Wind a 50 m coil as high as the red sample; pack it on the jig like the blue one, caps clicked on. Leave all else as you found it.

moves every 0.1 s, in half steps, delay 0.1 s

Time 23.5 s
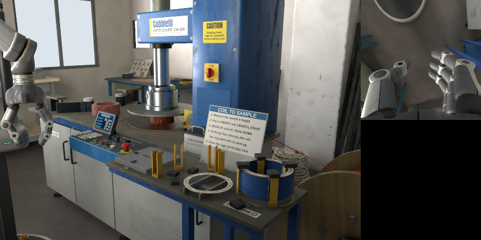C513 R383574501500600500593500536046t500464676i530534678m500534678r470534678e305468550

B547502553
R502500502 B554503559
B559503566
R502500502 B563504570
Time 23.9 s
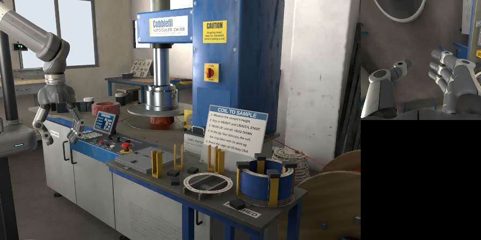C513 R409574504500600500586500551046t500464676i530534678m500534678r470534678e324468539

B566504574
B567505575
B566505574
B564505571
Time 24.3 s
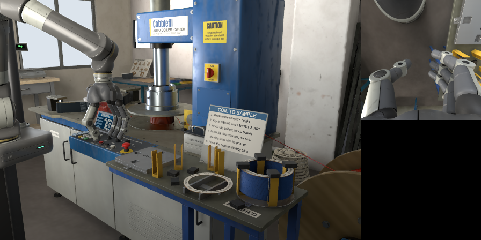C513 R444574514500600500572500569046t500464676i530534678m500534678r470534678e354468529

B561504566
B557504562
B551503556
B544503548
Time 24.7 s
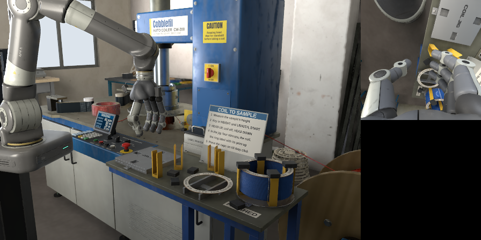C513 R475574531500600500556500583046t500464676i530534678m500534678r470534678e383468526

B535502539
B526501528
R498498498 B517501518
B508501509
